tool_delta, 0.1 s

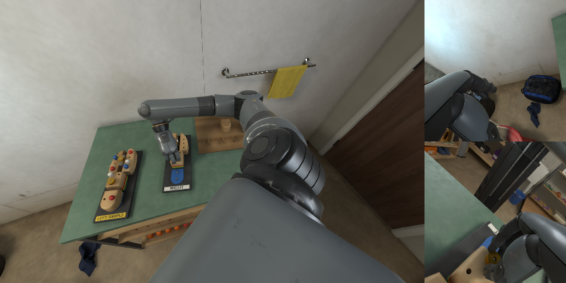R -168 539 363, 1 100 0, 38 0 -93, 17, tips 16 30 124, 25 64 124, 6 63 125, -13 41 65. L -559 273 -204, 0 100 0, 79 0 -61, 96, tips 17 13 122, 29 -106 123, 6 -107 125, -18 -107 121. Base. Head -52 50. Camera 629, 0 77 64, 100 0 0

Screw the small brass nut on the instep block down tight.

R500501500500499544485t502511497i500495498m500495498r500500497 L500501500
